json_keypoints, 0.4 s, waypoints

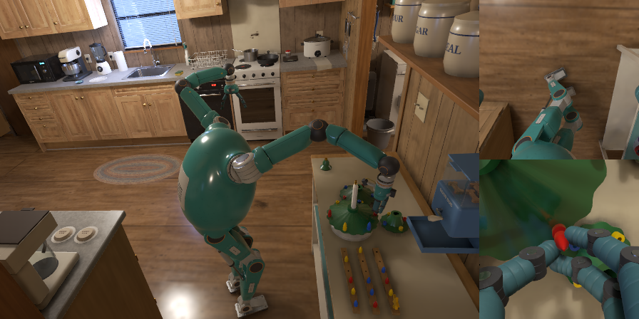R 511 -494 107, 4 12 -99, 87 49 9, 0, tips 0 -7 144, 12 13 147, -12 -2 142. L 237 525 270, 0 0 -100, 89 -46 0, 126, tips 0 75 145, 12 -74 147, -12 -74 147. Base. Camera -233 -1244 1000, 22 82 -53, 94 -32 -12
{"right": {"points": [506.8, -507.5, 225.8, 502.6, -498.5, 105.8, 519.9, -488.7, 107.6], "thumb": [0.0, -7.4, 143.8], "index": [11.5, 12.5, 146.9], "middle": [-11.5, -2.0, 142.1]}, "left": {"points": [237.5, 524.4, 389.6, 302.2, 491.3, 269.4, 172.1, 557.8, 269.9], "thumb": [0.0, 75.1, 145.4], "index": [11.5, -74.0, 146.6], "middle": [-11.5, -74.0, 146.6]}, "base": [0.0, 0.0, 0.000]}

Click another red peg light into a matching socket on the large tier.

{"right": {"points": [506.8, -506.9, 208.2, 502.7, -498.1, 88.2, 520.1, -488.2, 90.0], "thumb": [0.0, 5.3, 138.0], "index": [11.5, -9.4, 135.9], "middle": [-11.5, -6.5, 139.6]}, "left": {"points": [237.6, 524.5, 389.7, 302.2, 491.4, 269.5, 172.2, 557.9, 269.9]}}
